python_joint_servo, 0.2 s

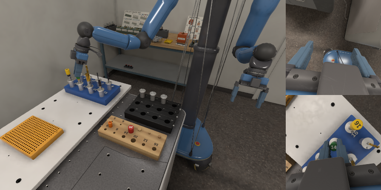R joints 36 29 83 0 -90 0, 569 -570 1058, 32 -23 -92, -59 -81 0, 18. L joints 6 -20 135 2 -93 -6, 376 240 1013, 38 0 -93, 1 -100 0, 94. Torso joints 808. Base. Camera 1068 40 1449, -73 -33 -60, -42 91 1
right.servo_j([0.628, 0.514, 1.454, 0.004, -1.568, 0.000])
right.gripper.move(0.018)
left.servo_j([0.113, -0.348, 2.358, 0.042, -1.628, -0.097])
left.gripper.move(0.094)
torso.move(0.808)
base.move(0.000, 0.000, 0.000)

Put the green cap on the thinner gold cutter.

right.servo_j([0.628, 0.520, 1.439, 0.003, -1.569, 0.000])
right.gripper.move(0.037)
left.servo_j([0.110, -0.346, 2.357, 0.040, -1.630, -0.095])
